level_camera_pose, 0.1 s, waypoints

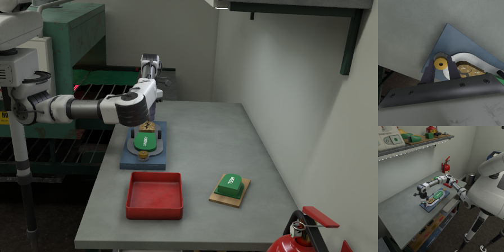R -135 553 1437, -1 100 -1, 72 0 -69, 29. Base. Camera 607, 2 38 93, 100 -5 0
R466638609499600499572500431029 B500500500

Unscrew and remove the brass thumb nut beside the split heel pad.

R466638609499600499580500440015
